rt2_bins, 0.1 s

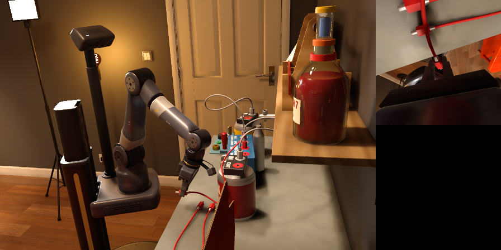R 263 -300 74, -31 12 -94, -43 -90 3, 20. Base. Camera 171 -1407 733, 11 94 -34, 99 -14 -8

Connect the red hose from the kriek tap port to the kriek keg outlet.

0 135 123 141 115 115 140 254 128 128 128
